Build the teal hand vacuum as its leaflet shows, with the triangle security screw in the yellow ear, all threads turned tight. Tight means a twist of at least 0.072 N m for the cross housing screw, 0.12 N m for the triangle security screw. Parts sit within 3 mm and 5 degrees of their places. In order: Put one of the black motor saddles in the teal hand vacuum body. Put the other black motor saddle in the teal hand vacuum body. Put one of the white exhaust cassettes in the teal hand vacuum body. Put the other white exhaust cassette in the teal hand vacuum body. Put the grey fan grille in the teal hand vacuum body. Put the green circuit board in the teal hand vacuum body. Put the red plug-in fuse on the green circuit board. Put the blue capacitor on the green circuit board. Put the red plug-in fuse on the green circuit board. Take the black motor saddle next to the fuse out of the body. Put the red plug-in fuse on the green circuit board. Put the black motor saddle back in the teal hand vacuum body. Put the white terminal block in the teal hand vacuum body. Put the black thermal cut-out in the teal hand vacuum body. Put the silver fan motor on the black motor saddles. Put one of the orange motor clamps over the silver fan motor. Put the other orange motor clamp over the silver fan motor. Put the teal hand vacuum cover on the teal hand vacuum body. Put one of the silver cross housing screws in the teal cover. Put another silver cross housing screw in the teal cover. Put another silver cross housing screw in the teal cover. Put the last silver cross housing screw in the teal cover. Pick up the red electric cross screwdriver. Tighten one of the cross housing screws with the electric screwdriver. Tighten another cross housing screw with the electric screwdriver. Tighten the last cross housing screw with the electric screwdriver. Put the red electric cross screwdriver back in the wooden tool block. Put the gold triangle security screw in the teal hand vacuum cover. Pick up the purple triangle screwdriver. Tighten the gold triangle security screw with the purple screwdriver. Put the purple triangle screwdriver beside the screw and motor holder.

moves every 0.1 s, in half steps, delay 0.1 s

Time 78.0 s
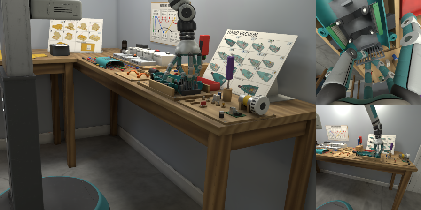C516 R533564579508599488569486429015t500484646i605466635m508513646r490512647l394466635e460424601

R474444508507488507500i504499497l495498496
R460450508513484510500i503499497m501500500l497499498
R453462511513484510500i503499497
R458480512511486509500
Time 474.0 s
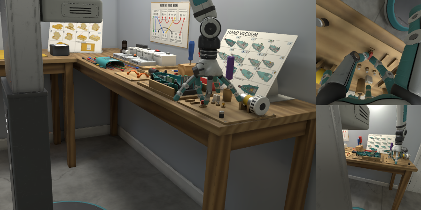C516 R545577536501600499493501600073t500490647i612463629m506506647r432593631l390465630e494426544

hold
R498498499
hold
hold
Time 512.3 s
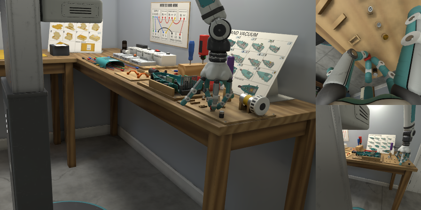C516 R550577523500600500549500413014t500486647i612463630m509512647r492512647l392465634e495430537

Rl496499496
R499498502
R500498504
R500496504
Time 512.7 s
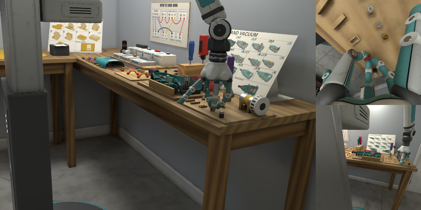C516 R551577523500600500549500413012t500486646i612463630m508511646r492512647l388464630e495430537

hold
hold
hold
hold
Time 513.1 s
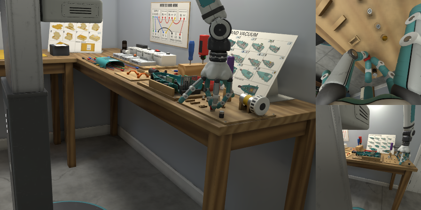C516 R551577524500600500549500413012t500486646i612463630m508511646r492511647l387464629e495430537

Rt500503500m498498500r502497499
Rt500505500m497497500r503495499
Rm497496500r503496500
Rt500505500m497496500r503496500
Rt500501499m499499499r501499499
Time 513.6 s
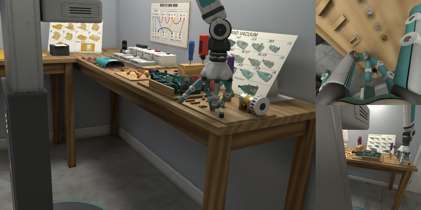C516 R551577524500600500549500413007t500489647i612463630m507509647r493509647l387464629e495429537

Rt500505497i499501501m497497497r503497497l502501502
R497500501t500508495i496502504m496494495r505494495l505502505
Rt500509494i493502506m495494495r505494495l506502505
Rt500509495i494502505m495493496l506502505
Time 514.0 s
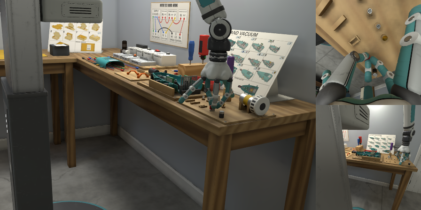C516 R551577524500600500549500413005t500491646i610464631m507509646r493508647l390464631e495430537

Ri494502505m495494496r505494496l506502505
Rt500508496i494502505l506502505
Ri494502505l506502504
Rl506502504
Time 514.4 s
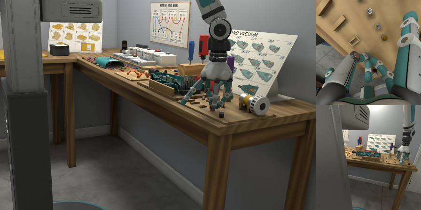C516 R551577524500600500549500413005t500491646i603466637m506509646r493508647l397467637e495430537

Rt500513491i499500501m492489492r509489492l505501503
R497500501t500521485m488484487r513484487l506502503
R497502501m487483486r513483486l506502503
Ri499500500l505502503
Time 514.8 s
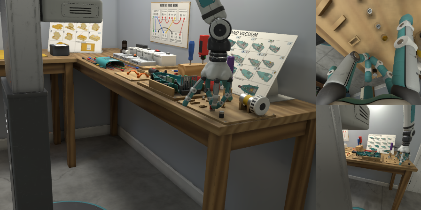C516 R551577524500600500549500413003t500492646i601467640m506508646r494508646l404469642e495430537

Rl505502503
hold
hold
hold
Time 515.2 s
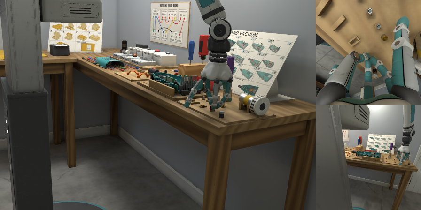C516 R551577524500600500549500413003t500492646i595469643m506508646r494507646l409471645e495430537

R500502500t500530474i505499497m482476477r518476477
Rt500537463m478470468r522471467
R497504501t500537462m478470467r523470466
R497506501i502499498l501500500
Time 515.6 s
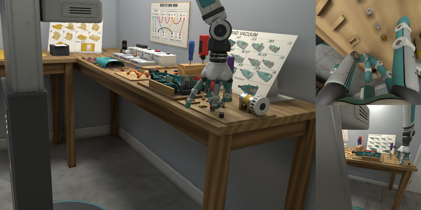C516 R551577524500600500549500413001t500493645i599468641m505508646r494507646l410471645e495430537

Rt500536463
R496508500t500536464
Ri497501502m479469466
Ri495502503
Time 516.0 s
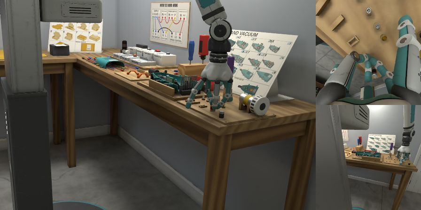C516 R551577524500600500549499413001t500493644i599468640m505508646r494507646l411471645e495430537

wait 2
R494510501i497501501
R494512501
R494516501t500535465i497501501r523470466
Ri496501502
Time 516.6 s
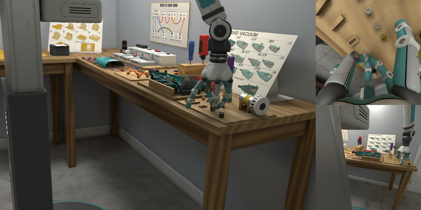C516 R551578524501600499549499413001t500493644i592470644m505508645r494507646l411471645e495431537

R494516501t500536463m479470467r522470466
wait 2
R494520501
R494524501
R494526501
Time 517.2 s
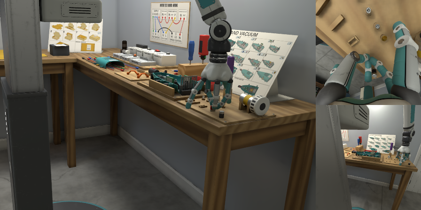C516 R551578524501600499549499413001t500493644i589471645m505508645r494507646l411471645e495431537

R494528501
hold
R494528501
hold
hold
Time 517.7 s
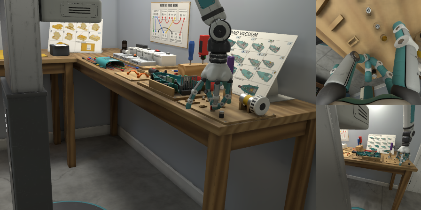C516 R551578524501600499549499413001t500494644i589471646m505508645r494507645l411471645e495431537

R494530501
R494534501
R494536501
R494536501
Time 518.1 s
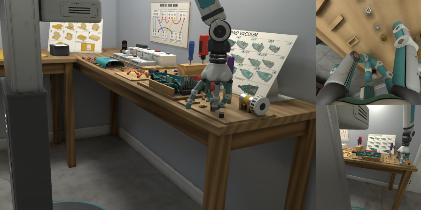C516 R551578524501600499549499413001t500494643i589471646m504509645r494508646l411471645e496431537

Rt500534466
R493532503t500531469
Rt500528473m479465465
hold
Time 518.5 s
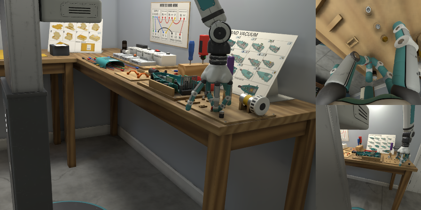C516 R551579524501600499549499413002t500500638i589471646m506512647r495512647l411471645e496432537

hold
R494524501
R494518501
R494514501
R494512501
R494508501
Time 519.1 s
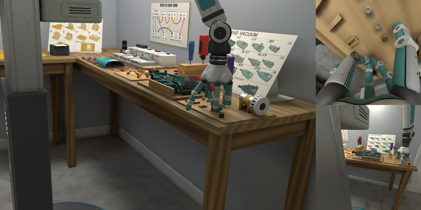C516 R551579524500600499549499413002t500499639i589471646m506512647r495512647l411471645e496432537

R494504501
hold
hold
hold
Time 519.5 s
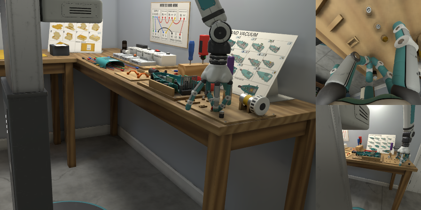C516 R551579524500600500549500413002t500500639i589471646m506512647r496512647l411471645e496432537

R494504501t500524478m479468469r519467469l501500501
Rt500521483i498501501m481472474r517470474l503501501
R497502501t500516489i497501501m484475480r514474480l504501502
Rt500512493m486479484r511478484
Rt500507497m490483488r508482488
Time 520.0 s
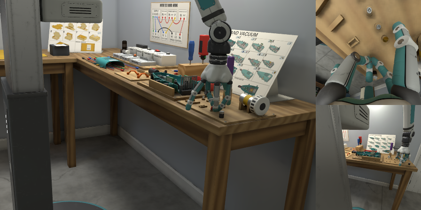C516 R551579524500600500549500413003t500500640i587472646m506512648r495513648l414472646e496431537

Rt500505498i501500500m491485490r507483490l499500500
Rt500504498i502499499m491486490r507484490l498499499
Rt500503498i502499499m492487491r506485491
Rt500503498m491489492r507487491l498499499
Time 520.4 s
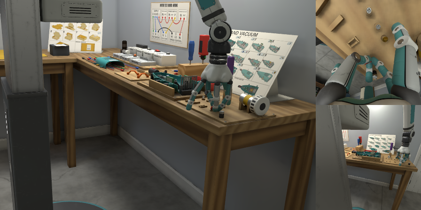C516 R551579524500600500549500413003t500499641i587472646m507511647r494512648l413472646e496431537

Rt500503499i501500499m491491494r507487492
Rm491494494r507488492
R494502501t500502499i501500500m490495495
R493502503
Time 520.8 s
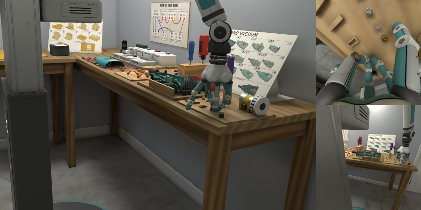C516 R551579524500600500549500413003t500499641i588471645m508510647r493513648l412471646e495431537

R493500503m491496496r508488492
R495498504m493498497r509489492
Rt500504498
Rt500502499m494499498r509490493
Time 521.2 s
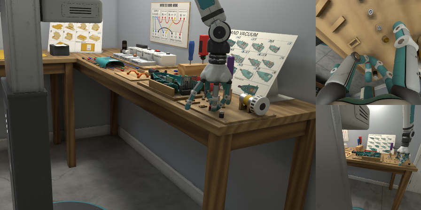C516 R551579525500600500549500413002t500498642i589471645m505509646r492511648l412471646e495431537

Rt500501500m495500498r509491493
Rr509491494
Rm495499498
Rt500503498r509490493
